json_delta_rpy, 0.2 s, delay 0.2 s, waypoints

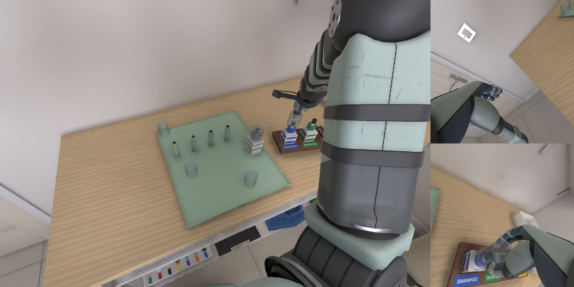R 409 -557 151, 2 1 -100, 49 -87 0, 34, tips 12 14 104, 20 60 105, 5 60 105, -9 35 47. L 457 326 204, 0 0 -100, -100 0 0, 81, tips 13 10 103, 18 -89 104, 3 -89 105, -11 -90 102. Base. Head -33 48. Camera 119 -44 600, 56 -36 -75, -54 -84 0

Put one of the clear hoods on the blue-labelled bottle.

{"right": {"position": {"x": 0.0, "y": 0.0, "z": -30.0}, "rotation": {"roll": -0.1, "pitch": 0.6, "yaw": -0.7}, "grip": 0.24, "thumb": {"thumb_x": 0.9, "thumb_y": 18.9, "thumb_z": -3.9}, "index": {"index_x": -1.2, "index_y": -9.9, "index_z": -2.1}, "middle": {"middle_x": 0.0, "middle_y": -10.1, "middle_z": -3.0}, "ring": {"ring_x": 0.0, "ring_y": -0.4, "ring_z": 0.7}}, "left": {"position": {"x": 0.3, "y": 0.6, "z": -0.5}}, "base": {"forward": 0.0, "left": 0.1, "turn_left": 0.0}, "head": {"pan": 0.2, "tilt": 0.0}}
